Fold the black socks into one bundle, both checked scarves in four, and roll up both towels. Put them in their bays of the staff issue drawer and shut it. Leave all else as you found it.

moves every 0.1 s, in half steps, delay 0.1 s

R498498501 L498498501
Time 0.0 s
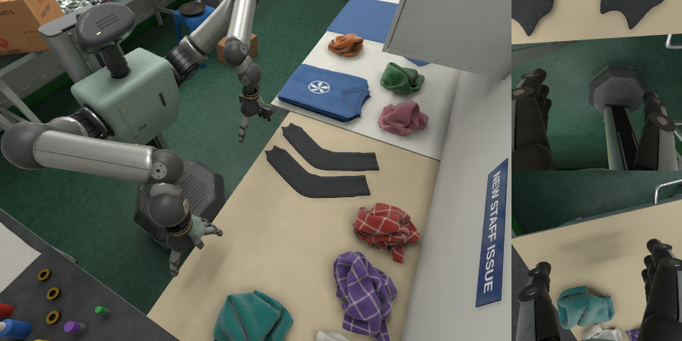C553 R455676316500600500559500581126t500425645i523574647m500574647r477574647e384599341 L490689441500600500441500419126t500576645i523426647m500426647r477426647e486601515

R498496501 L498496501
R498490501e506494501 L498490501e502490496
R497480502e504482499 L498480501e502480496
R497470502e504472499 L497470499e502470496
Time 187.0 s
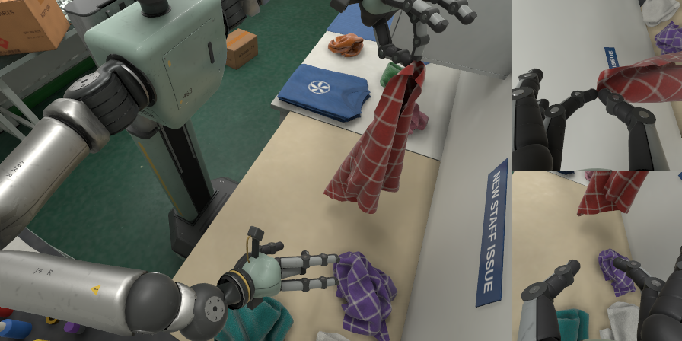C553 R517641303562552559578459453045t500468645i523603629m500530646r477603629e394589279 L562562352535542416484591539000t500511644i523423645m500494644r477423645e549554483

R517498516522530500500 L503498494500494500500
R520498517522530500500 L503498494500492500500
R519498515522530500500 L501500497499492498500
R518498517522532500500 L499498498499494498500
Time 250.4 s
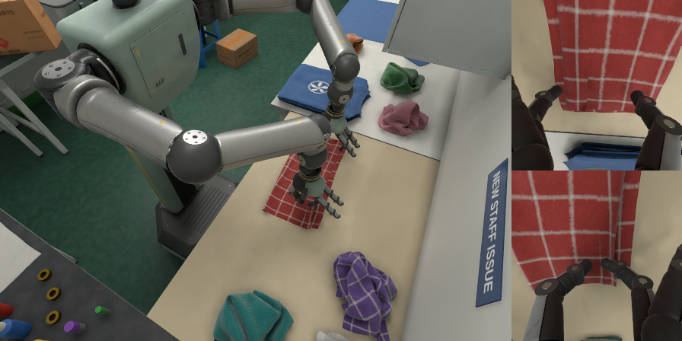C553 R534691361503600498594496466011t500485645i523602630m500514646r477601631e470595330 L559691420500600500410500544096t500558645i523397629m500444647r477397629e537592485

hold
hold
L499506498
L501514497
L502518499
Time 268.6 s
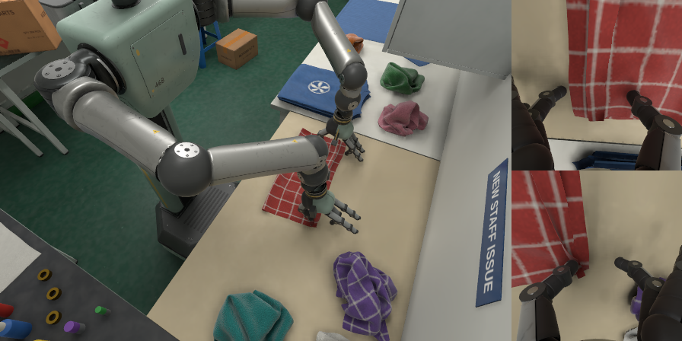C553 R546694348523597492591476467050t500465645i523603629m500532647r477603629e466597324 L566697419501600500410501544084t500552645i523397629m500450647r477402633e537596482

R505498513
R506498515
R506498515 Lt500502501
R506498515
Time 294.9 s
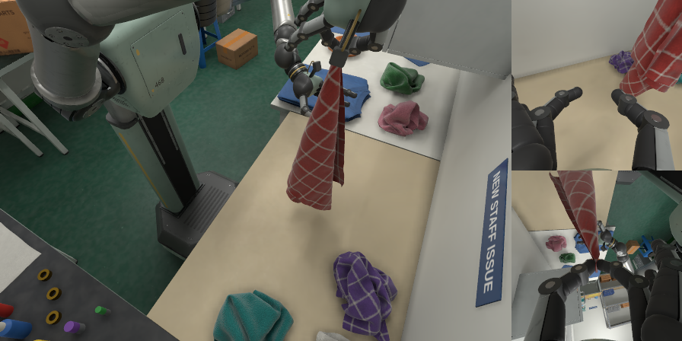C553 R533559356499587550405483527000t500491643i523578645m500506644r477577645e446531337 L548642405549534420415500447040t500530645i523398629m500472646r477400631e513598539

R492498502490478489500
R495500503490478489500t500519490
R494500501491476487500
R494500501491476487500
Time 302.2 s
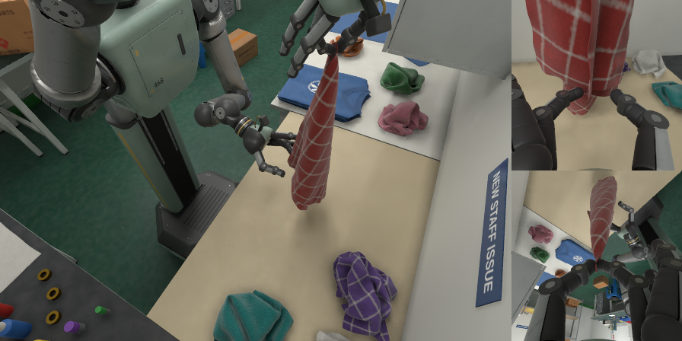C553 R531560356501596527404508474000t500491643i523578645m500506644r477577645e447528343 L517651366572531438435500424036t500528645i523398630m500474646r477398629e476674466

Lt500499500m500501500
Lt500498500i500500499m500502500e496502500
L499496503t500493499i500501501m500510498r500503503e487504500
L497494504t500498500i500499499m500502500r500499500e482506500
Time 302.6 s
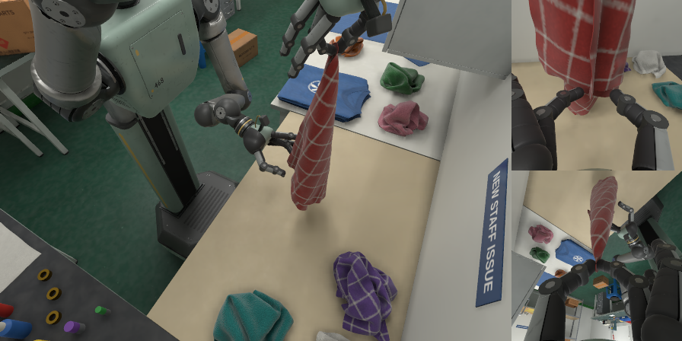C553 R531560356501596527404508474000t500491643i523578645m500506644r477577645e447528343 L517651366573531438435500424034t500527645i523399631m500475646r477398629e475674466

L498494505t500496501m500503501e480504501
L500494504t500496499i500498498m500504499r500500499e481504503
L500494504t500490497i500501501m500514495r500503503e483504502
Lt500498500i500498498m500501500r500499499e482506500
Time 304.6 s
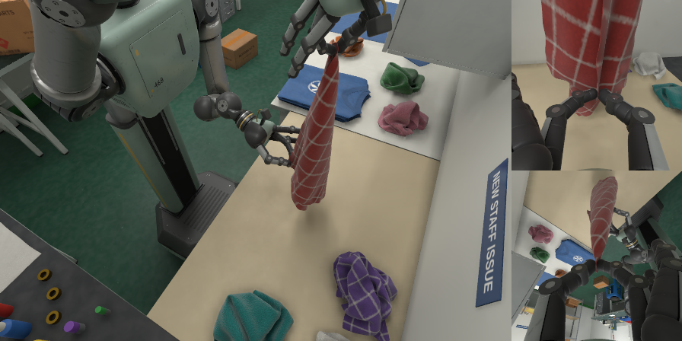C553 R531560356501596527404508474000t500491643i523578645m500506644r477577645e447528343 L519648368572531438435500424000t500510644i523401632m500495645r477403634e457677466

Li500506505r500504503
Li500507505r500503502
Li500507505r500503502
Li500507504
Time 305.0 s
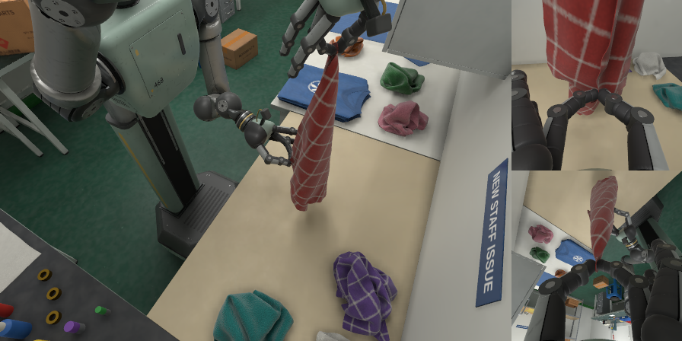C553 R531560356501596527404508474000t500491643i523578645m500506644r477577645e447528343 L519648368573531439435500424000t500509644i523408638m500496644r477409639e457677466

Li500506504r500503502
L499498503i500505503
L500498504i500505503
Li500503501
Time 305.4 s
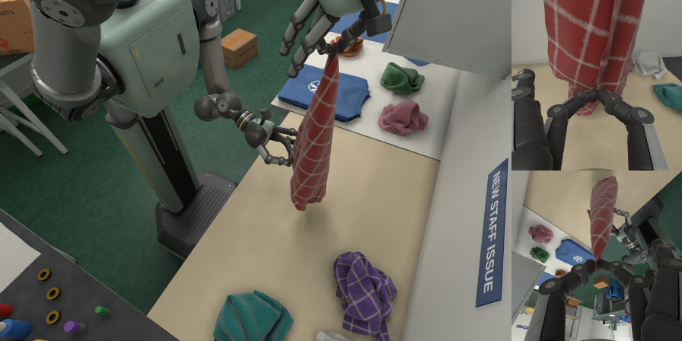C553 R531560356501596527404508474000t500491643i523578645m500506644r477577645e447528343 L519648369573531438435500424000t500509644i523415642m500496644r477412641e457677466

Li500502501
Li500502501
Li500503501
Li500502501
Lt500482490i500498499m500525484r500498499
Lt500494496i500488493m500510494r500493495
Lt500506500i500483489m500492501r500489492
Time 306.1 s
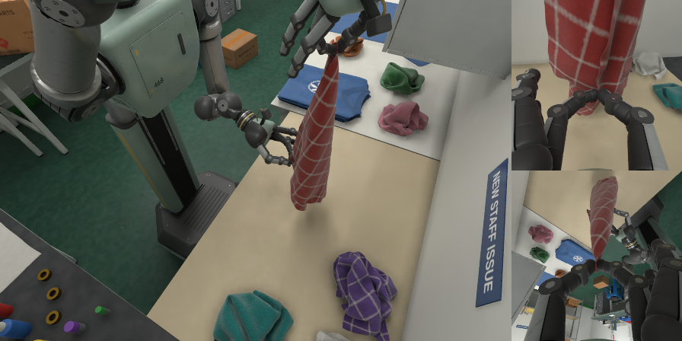C553 R531560356501596527404508474000t500491643i523578645m500506644r477577645e447528343 L519648369573531438435500424000t500509644i523419644m500496644r477412641e457677467

Lt500509501i500483488m500487502r500492494
Lt500510502i500487490m500485503r500494495
Lt500507501m500490502r500496496
Lt500503501m500497501r500496497
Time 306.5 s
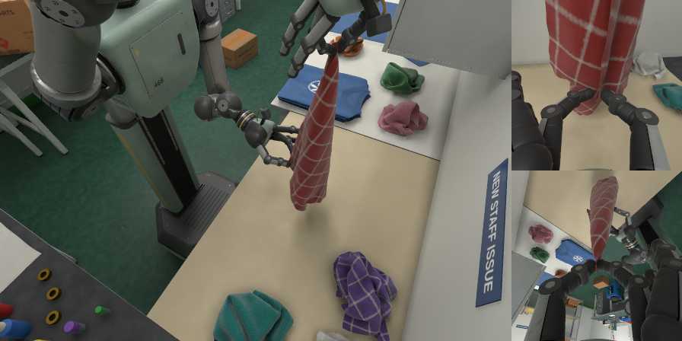C553 R531560356501596527404508474000t500491643i523578645m500506644r477577645e447528343 L519648369573531438435500424012t500516644i523401632m500486646r477403634e457677467

Lr500497497
Lm500501500
Lr500496497
Lr500496497
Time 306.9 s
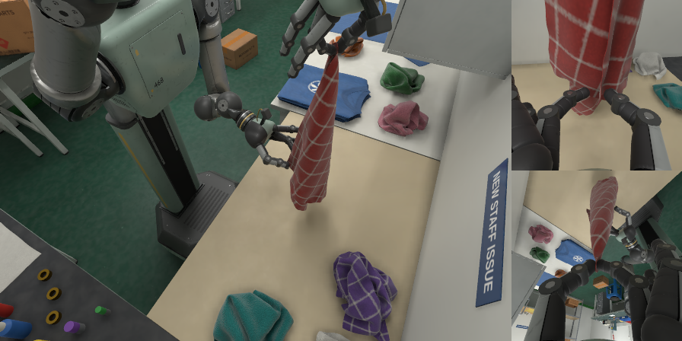C553 R531560356501596527404508474000t500491643i523578645m500506644r477577645e447528343 L519648369573531438435500424019t500519645i523398629m500483647r477404635e457677466

hold
Lr500496496
L502500499r500496496
L505502497r500497497
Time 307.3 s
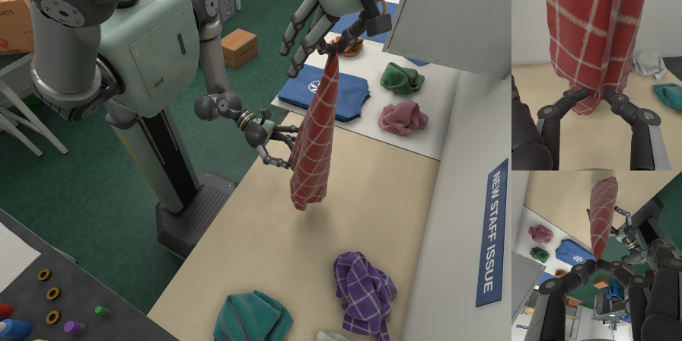C553 R531560356501596527404508474000t500491643i523578645m500506644r477577645e447528343 L519648369572531438435500424019t500519645i523398629m500483647r477400632e457677466

L507504496
L505502497
L502500499
hold
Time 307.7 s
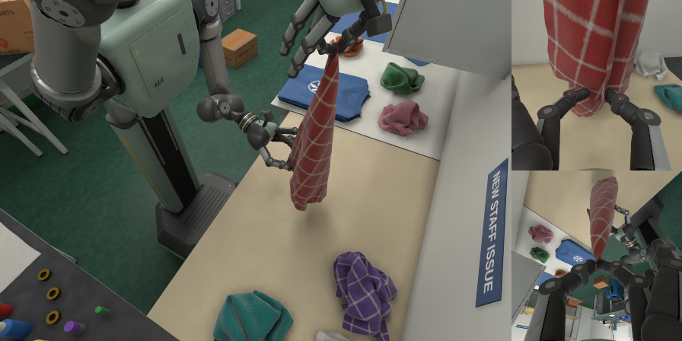C553 R531560356501596527404508474000t500491643i523578645m500506644r477577645e447528343 L520649368573531439435500424019t500519645i523398629m500483647r477398629e459677467

hold
Lt500499499m500501499
Lt500495498i500501501m500506498r500501501
Lt500497500i500499500m500502500r500499500
Lt500498499m500503499
Lt500492497i500503503m500512495r500504503
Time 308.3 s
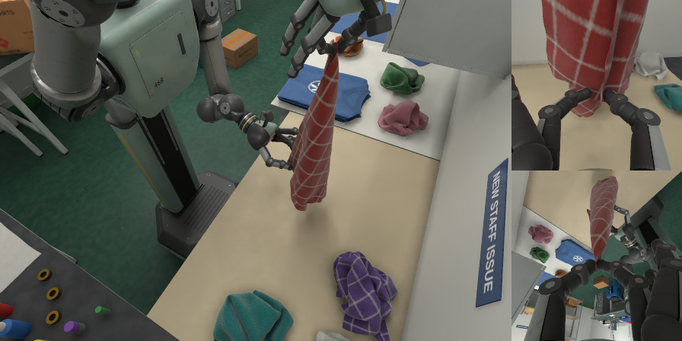C553 R531560356501596527404508474000t500491643i523578645m500506644r477577645e447528343 L520649368573531438435500424013t500516644i523398629m500486646r477398629e459677467

Lt500499500i500501500m500501500r500501500
Lt500495499i500501501m500507498r500500499
Lt500503502i500498498m500495503r500495496
Lt500500501m500501500r500495496
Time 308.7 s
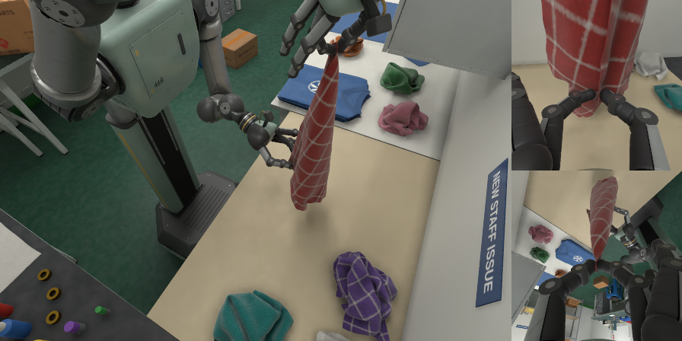C553 R531560356501596527404508474000t500491643i523578645m500506644r477577645e447528343 L520649368573531438435500424005t500513644i523400632m500491644r477403634e459677467

Lt500495499i500501500m500507498r500498498
Lt500498501i500497498m500500502r500497497
Lt500499500i500497497m500500501r500498498
Lt500494498i500498498m500506498r500502502
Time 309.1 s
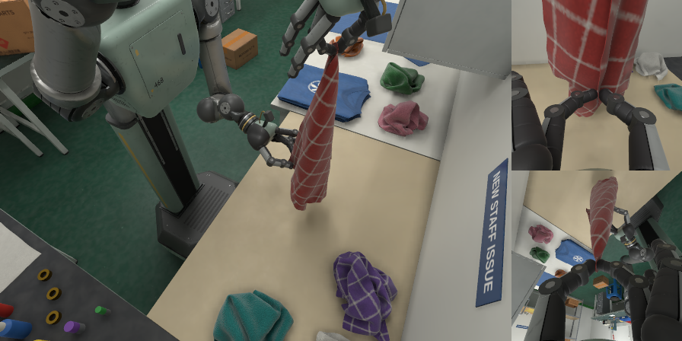C553 R531560356501596527404508474000t500491643i523578645m500506644r477577645e447528343 L520649368573531438435500424000t500512644i523402634m500493645r477400631e459677467

Lt500500501i500496496m500498501r500499499
Lt500500501i500496496m500500501
Lt500497501m500503501
Lt500495500
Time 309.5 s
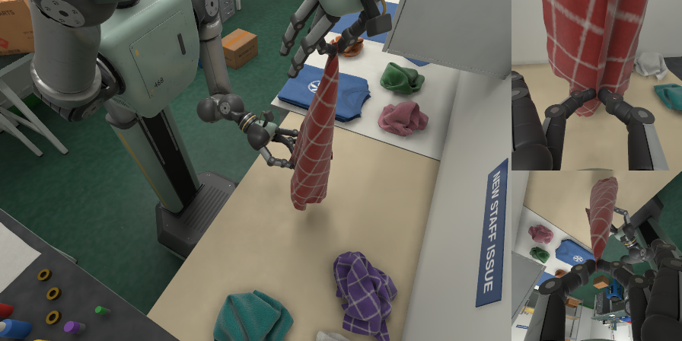C553 R531560356501596527404508474000t500491643i523578645m500506644r477577645e447528343 L520649368573531438435500424001t500511645i523402633m500492646r477400631e459677467

Lt500495500m500505500
Lt500493499m500506499
Lt500495499m500505499
Lt500488494i500497497m500517491r500498498
Lt500479489i500499500m500530482r500501501
Lt500473484i500503502m500539474r500504503
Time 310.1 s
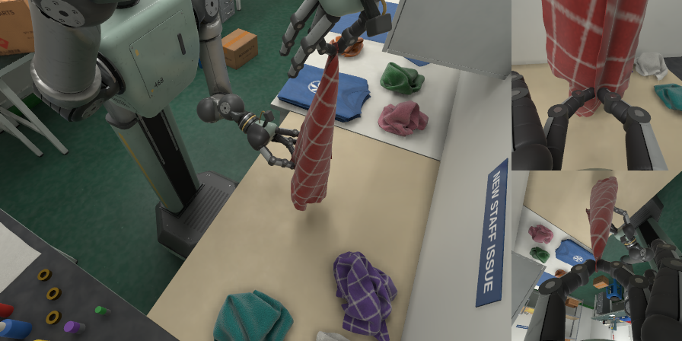C553 R531560356501596527404508474000t500491643i523578645m500506644r477577645e447528343 L520649368573531438435500424000t500509646i523403634m500492648r477401633e459677467

Li500505504r500506504
Li500506505m500538474r500506505
Li500507505r500507504
Li500505503r500507504
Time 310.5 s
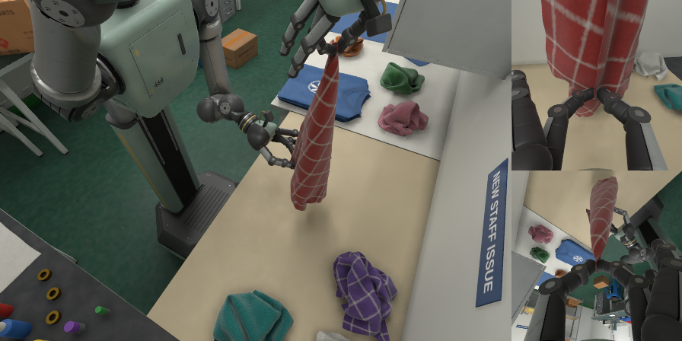C553 R531560356501596527404508474000t500491643i523578645m500506644r477577645e447528343 L520649368573531438435500424000t500509646i523407637m500492648r477408637e459677467

Li500503502r500507504
Li500504502r500507504
Li500505503r500507504
Li500504502
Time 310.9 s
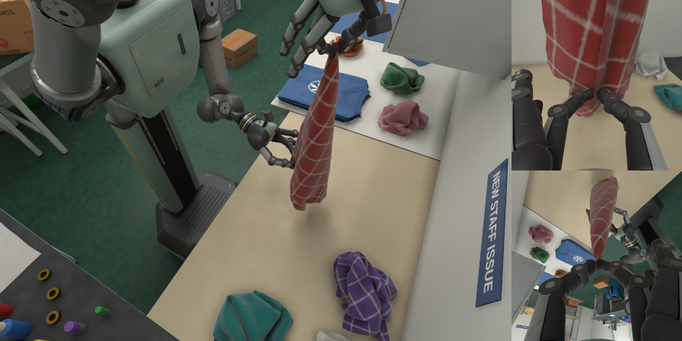C553 R531560356501596527404508474000t500491643i523578645m500506644r477577645e447528343 L520649368573531438435500424000t500509646i523413641m500492648r477416642e459677467

R496498502501502502500 L499498503i500504502r500504502
R494502501503514505500 L502494512504506495500
R491506500505524509500e499504489 L507490521510510493500i500503502
R489506501506530511500e498506488 L507490526511512492500i500503501r500501500
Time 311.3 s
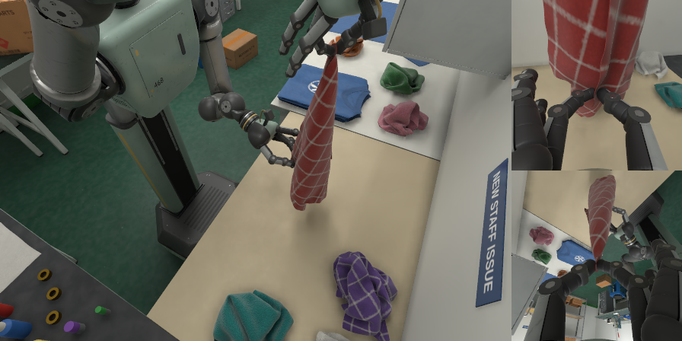C553 R531560356501596528402506481000t500491643i523578645m500506644r477577645e446528343 L521649369571531437433504426000t500509646i523417643m500492648r477421645e460677468

R490506498506530511500e498506488 L508490523511512490500r500501500
R489504497506530511500e495504487 L509490525511512490500i500501500r500501500
R488504499506530511500e496502488 L509488525511512492500i500502501
R489506501506532511500e495504487 L507488526511512492500
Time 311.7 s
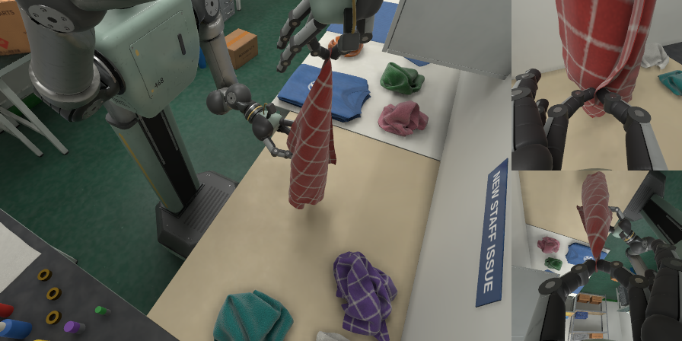C553 R529562356500595532400499503000t500491643i523578645m500506644r477577645e444528340 L523647374568532434427514433000t500509646i523420644m500493648r477422645e466677476

R490506498506530511500e497506486 L507490526511512490500
R490506498507530512500e497506486 L509490525511512490500
R491504500506530511500e497506486 L508490523511512492500
R488504499506530511500e499508485 L508488523511512492500
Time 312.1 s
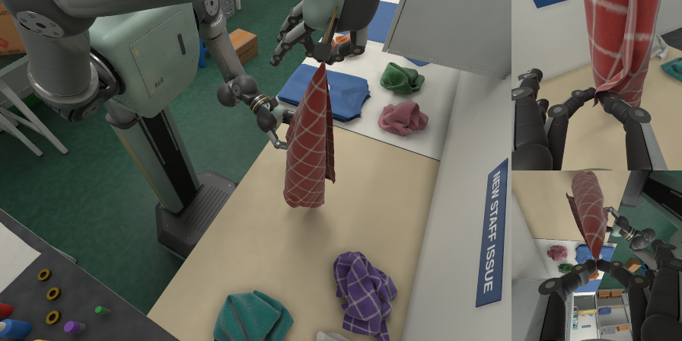C553 R527564355500593536404490527000t500491643i523578645m500506644r477577645e442528337 L525645379564533430423525441000t500509646i523422645m500493648r477423645e475675487

R487506498506530511500e501510484 L505488522511514490500
R488506499507530512500e501510484 L505488522511514490500
R490506498507530512500e501512484 L505490522511512492500
R490506498507530512500e503514485 L503490523511512492500
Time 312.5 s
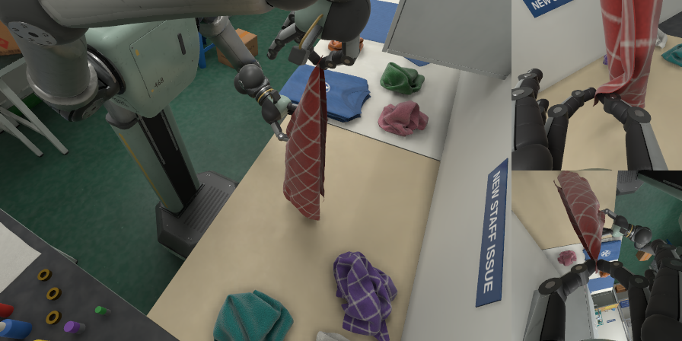C553 R526565355502592539414482547000t500491643i523578645m500506644r477577645e441529334 L528642384560534427420535451000t500509646i523422645m500493648r477423645e485667502

R490506498506526511500e506514486 L502494521510512493500
R490502498503516505500e506510490 L500500513507508496500
R493500499501506502500t500519490
R496498500
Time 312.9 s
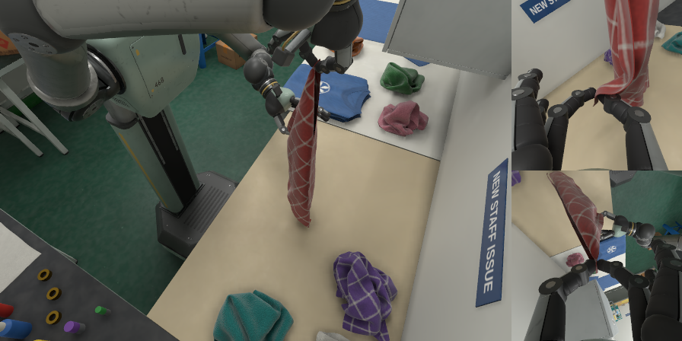C553 R525566355504591541423476560000t500491643i523578645m500507644r477577645e441530332 L529641388557536426419541458000t500509646i523422645m500493648r477423645e494659512

Rt500519490m500471482 L495500498
hold
hold
hold
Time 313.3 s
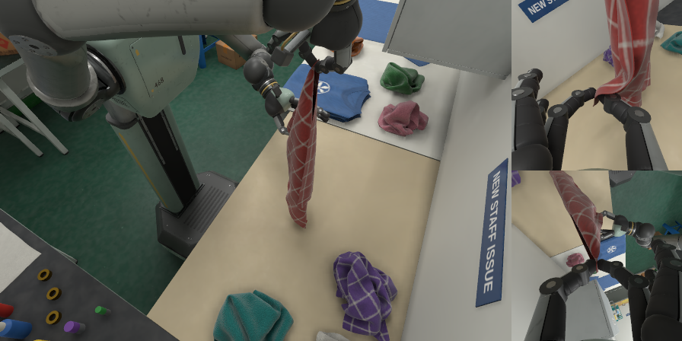C553 R525566354503591541424476560000t500492643i523578645m500507645r477577645e441531332 L529641388556536426419541458000t500509646i523422645m500493648r477423645e495658512

Rt500519489
hold
hold
hold
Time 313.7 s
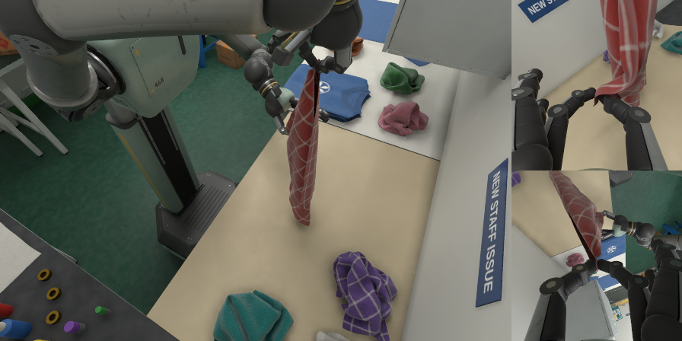C553 R525566354503591541424476560000t500492643i523578645m500507645r477577645e441531332 L529641388556536426419541459000t500509646i523422645m500493648r477423645e495658512

hold
hold
hold
Rm500470481
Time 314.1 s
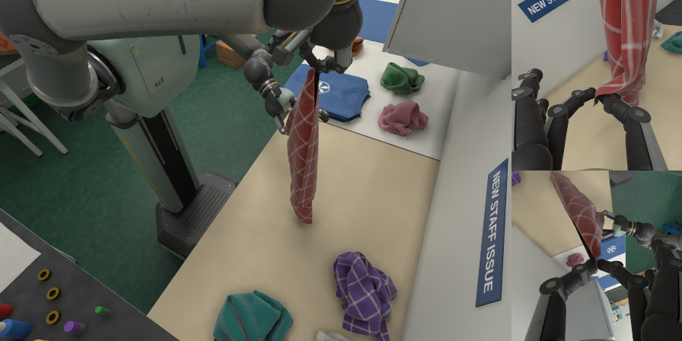C553 R525566355503591541423476560000t500492643i523578645m500507645r477577645e441531332 L529641388556536426419541459000t500509646i523422645m500493648r477423645e495658512

hold
hold
hold
hold
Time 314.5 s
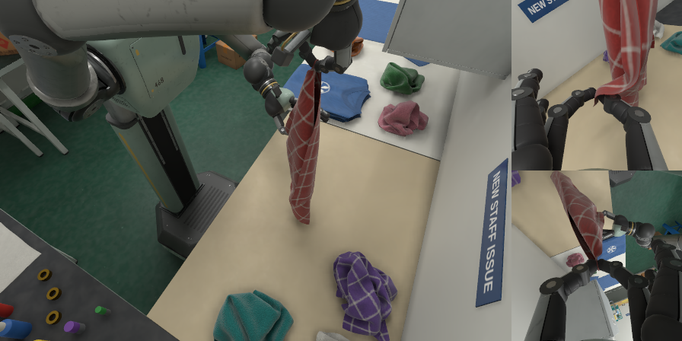C553 R525566354503591541424476560000t500493643i523578645m500507645r477577645e441531332 L529641387556536426419541459000t500509646i523422645m500493648r477423645e495658512

hold
hold
hold
hold
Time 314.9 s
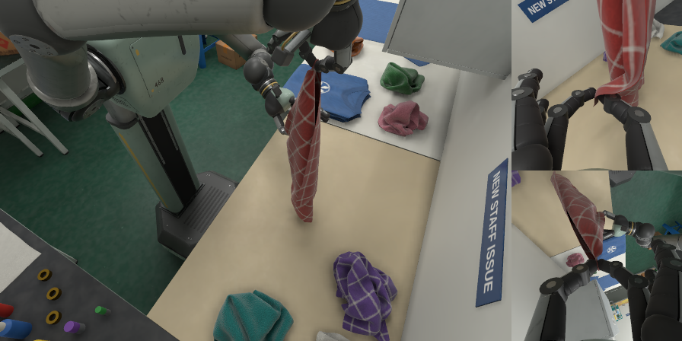C553 R525566354503591541424476560000t500493643i523578645m500507645r477577645e441531332 L529641388556536426419541459000t500509646i523422645m500493648r477423645e495658512

hold
hold
hold
hold
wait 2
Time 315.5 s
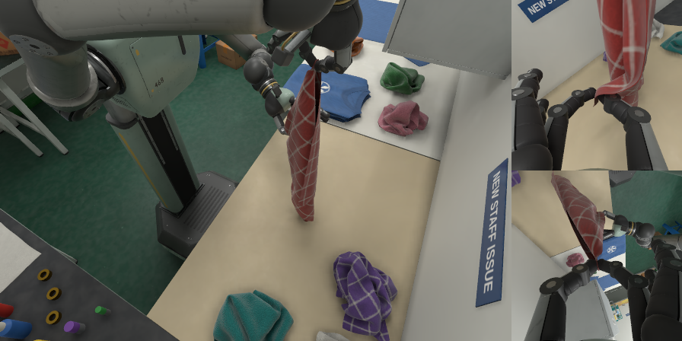C553 R525566354503591541424476560000t500493643i523578645m500507645r477577645e441531332 L529641388556536426419541459000t500509646i523422645m500493648r477423645e495658512

hold
hold
hold
hold
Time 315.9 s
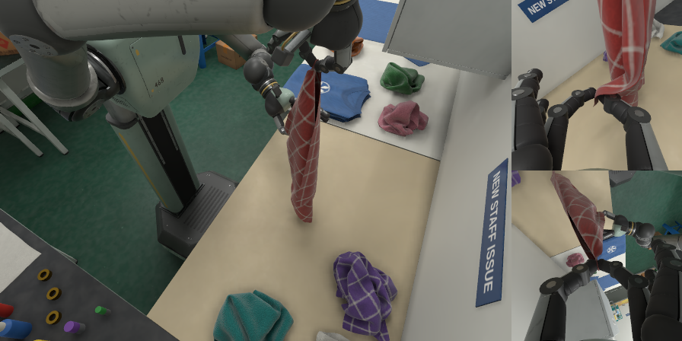C553 R525566354503591541424476560000t500493643i523578645m500507645r477577645e441531332 L529641388556536426419541459000t500509646i523422645m500493648r477423645e495658512

hold
hold
hold
R499500498508510507500 L512490505504506495500e547460512
R502500495516520514500 L529482512509510491500e577430518
